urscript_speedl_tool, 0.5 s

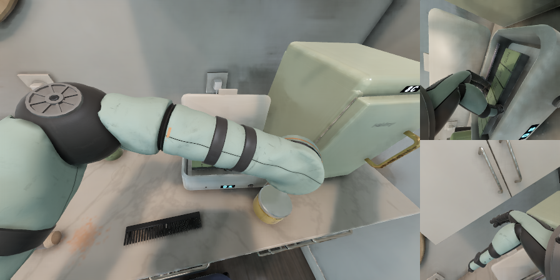R 51 -49 234, -87 27 42, 45 6 89, 81, tips 13 -10 103, 18 89 104, 3 90 105. L 65 329 233, -45 89 7, 6 11 -99, 32, tips 13 -16 105, 17 -61 105, 4 -61 105. Camera 385, 4 73 68, 100 -6 0

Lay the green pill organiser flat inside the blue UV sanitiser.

speedl(in_tool([0.000, 0.000, 0.000, 0.00, 0.00, 0.00]), a=5) # right
rq_move(0) # right
set_thumb([0.000, 0.000, 0.000]) # right
set_index([0.000, 0.000, 0.000]) # right
set_middle([0.000, 0.000, 0.000]) # right
speedl(in_tool([0.003, 0.000, 0.008, 0.00, 0.00, 0.00]), a=5) # left
rq_move(137) # left
set_thumb([-0.001, 0.025, 0.004]) # left
set_index([0.001, -0.019, 0.003]) # left
set_middle([0.000, -0.014, 0.003]) # left
